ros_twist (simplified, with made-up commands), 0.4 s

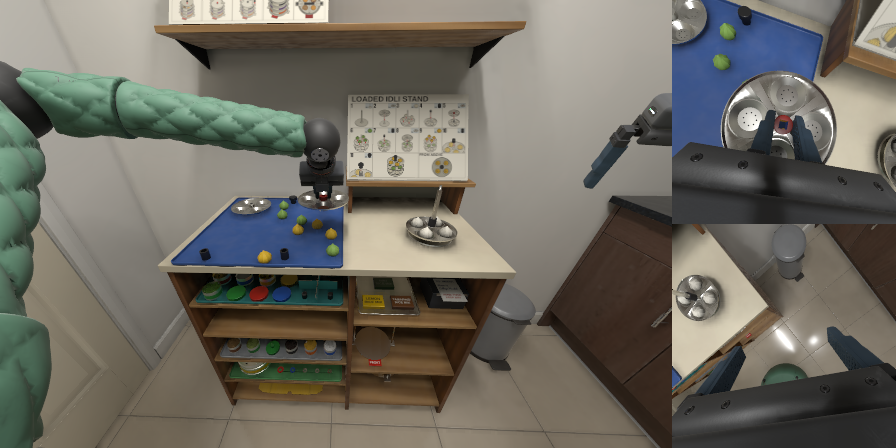R 571 -360 281, 33 -9 -94, -26 -97 0, 110. L 745 204 147, 55 15 -82, 27 -96 0, 24. Base. Camera 147 20 398, 85 20 -49, 23 -97 0

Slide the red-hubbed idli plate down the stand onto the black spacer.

right_twist: {linear: {x: 0.002, y: -0.003, z: -0.002}, angular: {x: 0.00, y: 0.00, z: 0.00}}
right_gripper: {position: 0.110}
left_twist: {linear: {x: 0.013, y: -0.219, z: 0.068}, angular: {x: 0.00, y: -0.01, z: 0.02}}
left_gripper: {position: 0.000}
cmd_vel: {linear: {x: 0.000, y: 0.000}, angular: {z: 0.000}}
